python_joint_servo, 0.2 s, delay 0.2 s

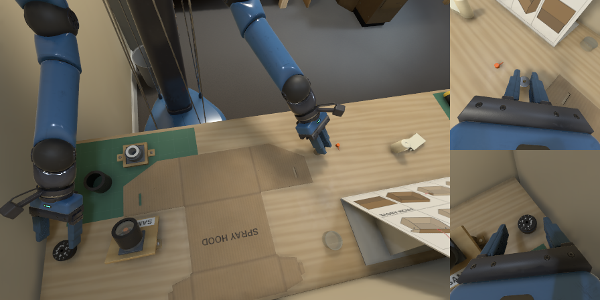R joints 12 9 72 -27 -33 -146, 622 -387 65, 68 -39 -61, -50 -87 0, 74. L joints 15 7 71 -23 -30 -150, 599 403 48, 67 39 -63, 50 -87 0, 22. Torso joints 831. Base. Camera 732 -11 649, -34 16 -93, 31 95 5
right.servo_j([0.212, 0.151, 1.252, -0.463, -0.568, -2.551])
right.gripper.move(0.074)
left.servo_j([0.265, 0.117, 1.248, -0.408, -0.527, -2.622])
left.gripper.move(0.022)
torso.move(0.831)
base.move(0.000, 0.000, 0.000)

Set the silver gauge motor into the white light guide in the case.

right.servo_j([0.213, 0.150, 1.255, -0.460, -0.568, -2.554])
left.servo_j([0.216, 0.034, 1.461, -0.320, -0.658, -2.725])
left.gripper.move(0.000)
